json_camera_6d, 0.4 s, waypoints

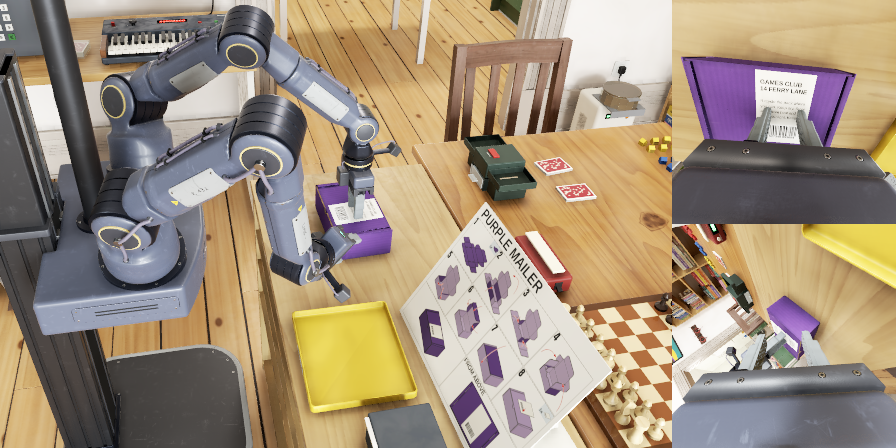R 20 51 1362, 41 -7 91, -64 69 34, 50. L 45 -38 1544, -3 79 62, 25 60 -76, 36. Base. Camera 1764, 3 -79 -62
{"right": {"position": [0.020, 0.051, 1.362], "rotation": [0.649, 0.721, -0.243, -0.639, 0.690, 0.341], "gripper": 0.050}, "left": {"position": [0.045, -0.038, 1.544], "rotation": [0.967, -0.136, 0.215, 0.253, 0.603, -0.757], "gripper": 0.036}, "base": [0.000, 0.000, 0.000]}

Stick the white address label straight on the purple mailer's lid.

{"right": {"position": [0.022, 0.054, 1.359], "rotation": [0.649, 0.725, -0.231, -0.648, 0.686, 0.331], "gripper": 0.050}, "left": {"position": [0.018, -0.041, 1.533], "rotation": [0.967, -0.134, 0.217, 0.253, 0.601, -0.758], "gripper": 0.036}, "base": [0.000, 0.000, 0.000]}
